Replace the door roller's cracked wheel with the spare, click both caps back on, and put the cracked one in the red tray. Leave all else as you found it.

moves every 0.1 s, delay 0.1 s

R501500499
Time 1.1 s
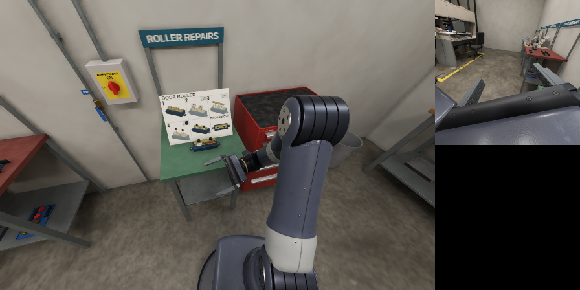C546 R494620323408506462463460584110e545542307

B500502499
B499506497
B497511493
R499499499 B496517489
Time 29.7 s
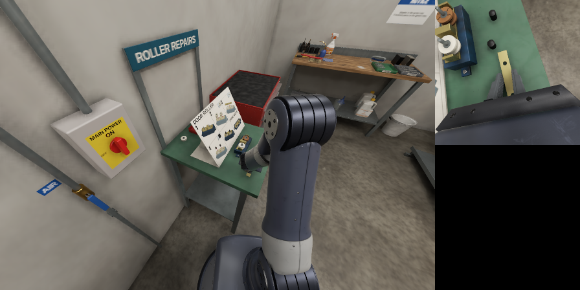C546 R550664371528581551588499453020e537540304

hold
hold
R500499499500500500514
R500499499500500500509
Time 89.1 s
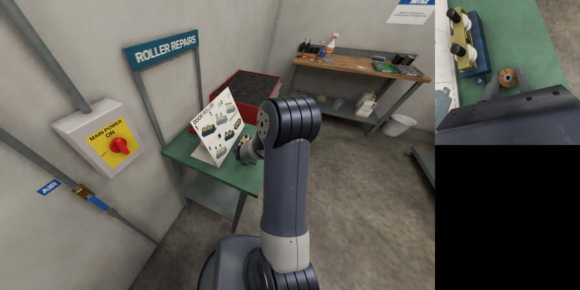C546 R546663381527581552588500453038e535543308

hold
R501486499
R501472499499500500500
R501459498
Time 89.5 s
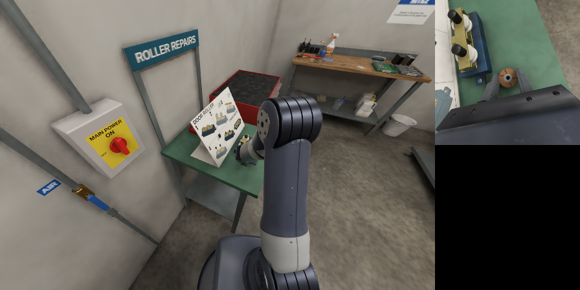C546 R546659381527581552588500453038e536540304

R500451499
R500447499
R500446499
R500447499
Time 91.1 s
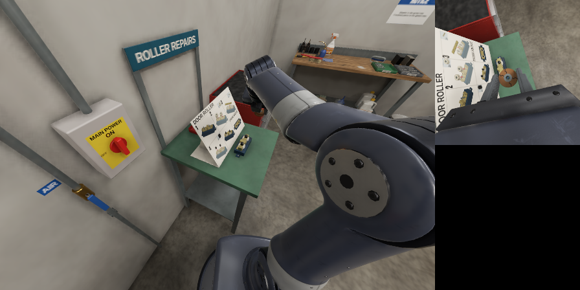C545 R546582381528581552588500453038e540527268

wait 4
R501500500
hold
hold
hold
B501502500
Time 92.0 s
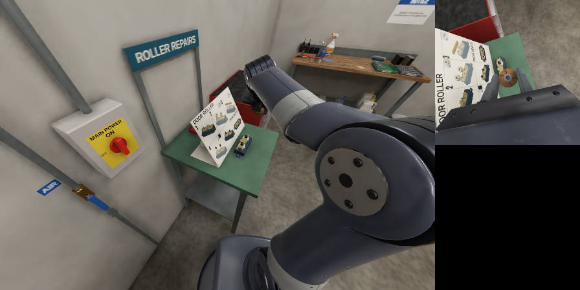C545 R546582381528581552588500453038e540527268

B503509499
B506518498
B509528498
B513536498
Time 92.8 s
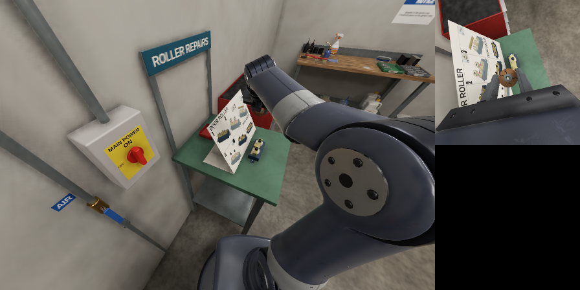C545 R546582381528581552588500453038e543527266

B522562495
B523565495
B523565495
B521562496
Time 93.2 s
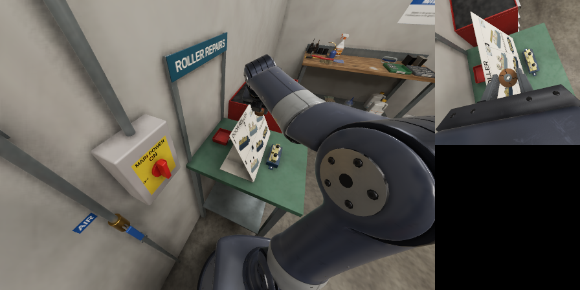C546 R546582381528581552588499453038e541527268

B520558496
R501499499500500501500 B519555496
B517548496
B515542496
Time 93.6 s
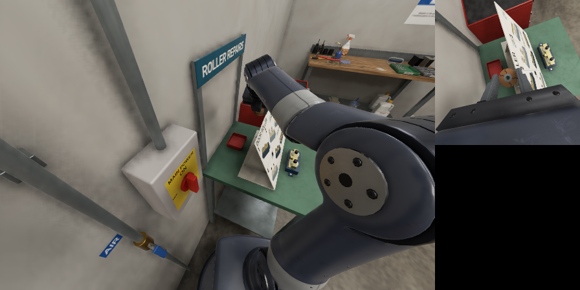C546 R546582381527581552588500453038e540527268

B511532497
B508525498
B505515499
R502499498
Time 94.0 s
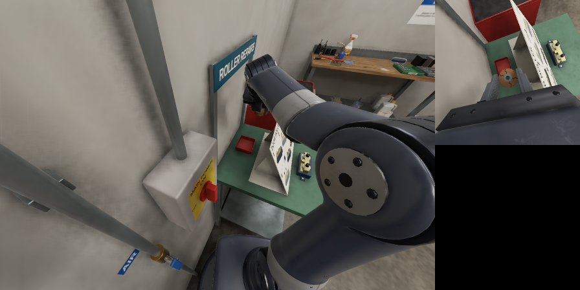C546 R546582381527581552588500453038e541527268

hold
hold
hold
hold
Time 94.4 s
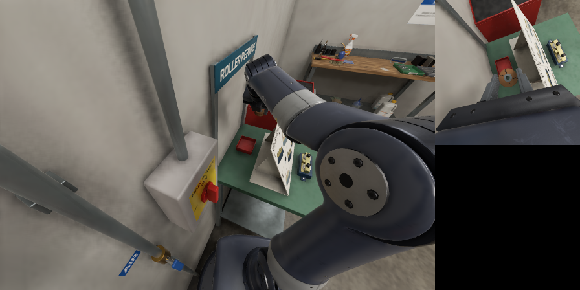C545 R546582381527581552588500453038e540527268

hold
R501501500
R501510504
R501521509
R501533515
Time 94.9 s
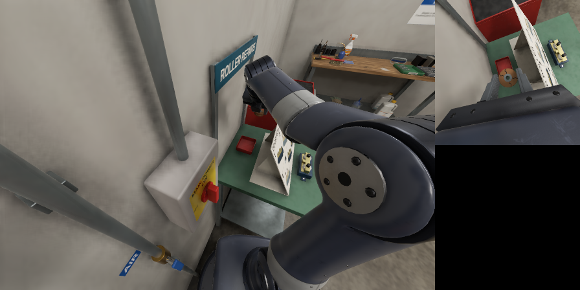C545 R546583382527581552588500453038e540527269

R501540519
R501544520
R501544520
R501544519
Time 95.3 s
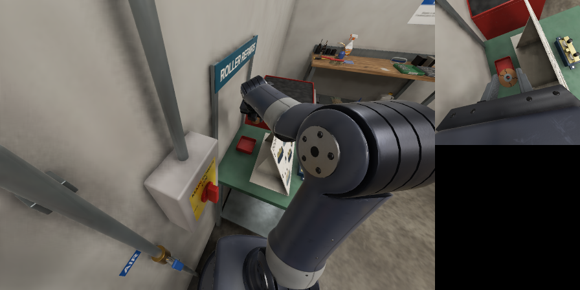C546 R546602391527581552588500453038e539530283

R501544519
R501544519
R501543519
R500544520
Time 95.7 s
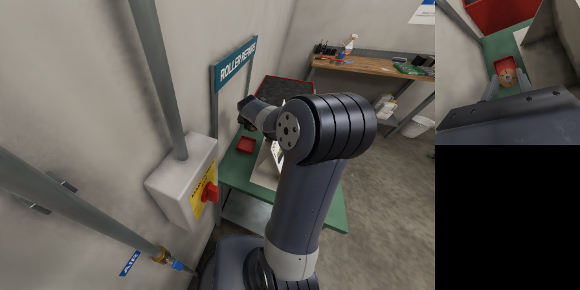C546 R546619399527581552588500453038e538534293

R500543520501501500500
R501543519
R501541518
R501532514
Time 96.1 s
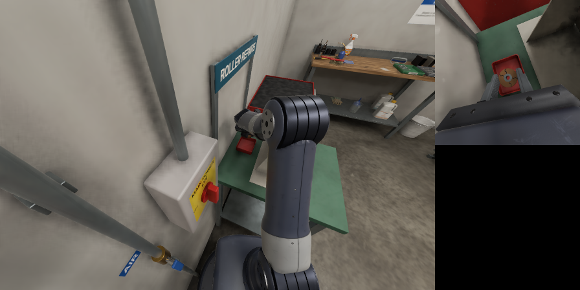C546 R546639408528581552588500452038e537543308

R501521509
R500511504
hold
hold
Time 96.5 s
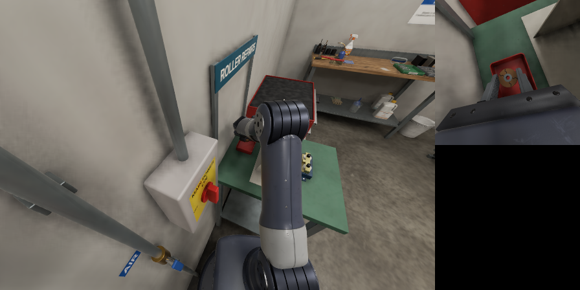C546 R546650413528581552588500452038e536550316

hold
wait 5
R501498499
hold
hold
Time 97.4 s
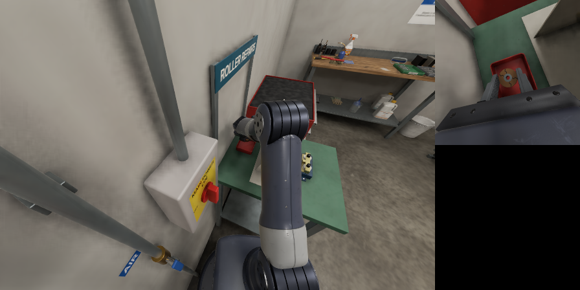C546 R546649413528581552588500452038e536550316

hold
R502507498
R504515497
R503519497
R501518498
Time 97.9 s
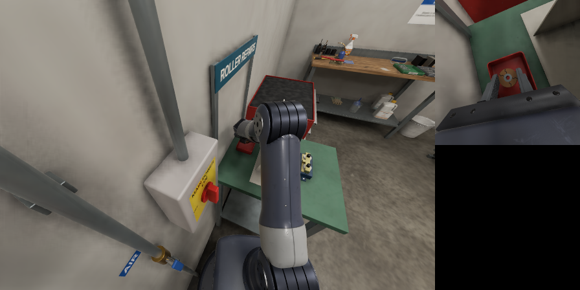C546 R547655412528581552588500452038e536552319

R501516499
R501514499
R501509499
R500506498
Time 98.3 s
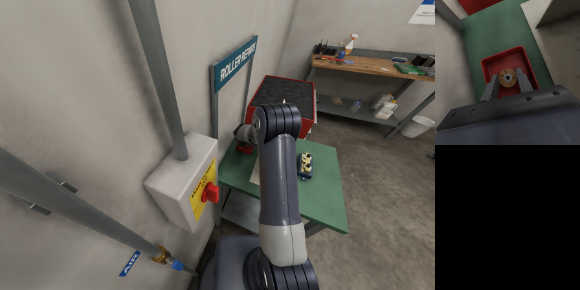C546 R547661412528581552588500452038e536555322

R500503499
hold
R501500499
R501500499500500500500
hold
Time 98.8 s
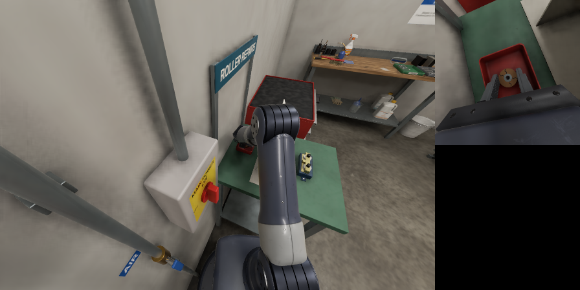C546 R547662412528581552588500452038e536555322

hold
R500500499500500500514
R500500499500500500509
hold
R501499499
hold
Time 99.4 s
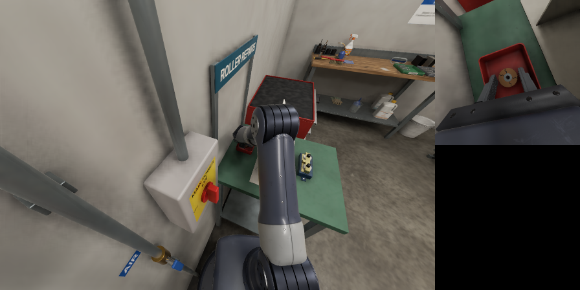C546 R547662412528581552588500452047e536555322

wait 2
R500490499
R500481499
R500475499
R499473497500500500516
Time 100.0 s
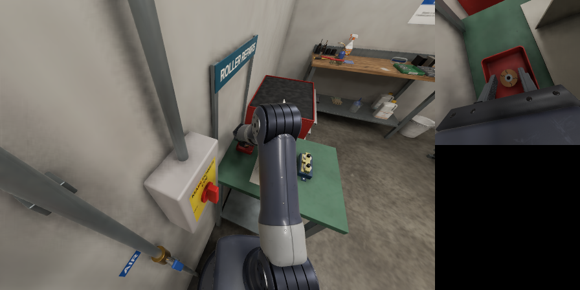C546 R547659412528581552588500452047e536553320

R496470491
R493468484500500500521
R490467480
R490468479
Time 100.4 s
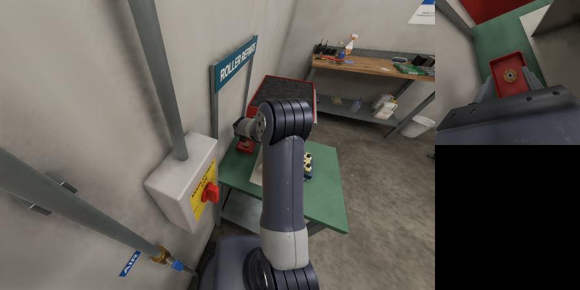C546 R546646409528581552588500452067e536546312

R492474483
R494482488
R497492493
hold
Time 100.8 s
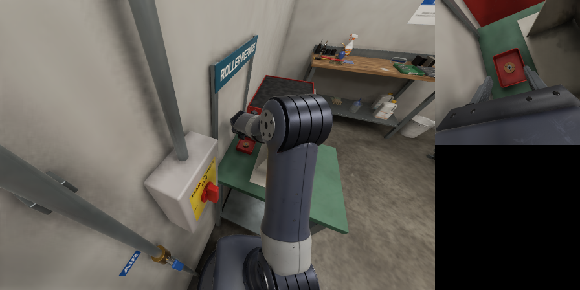C546 R541635401528581552588500452070e535539302

hold
R501499500
hold
hold
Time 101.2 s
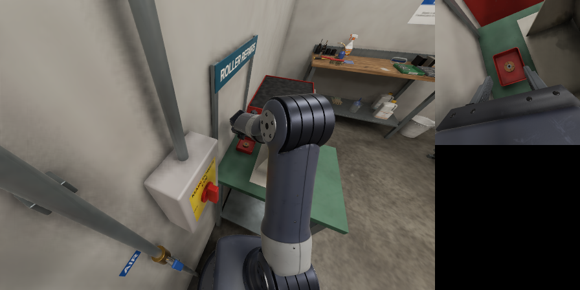C546 R541635401528581552588500452070e535539302

hold
hold
hold
hold
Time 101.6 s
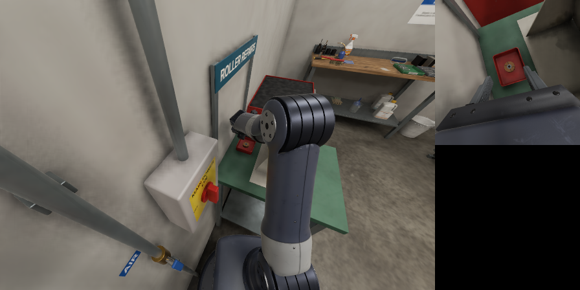C546 R541635401528581552588500452070e535539302

done
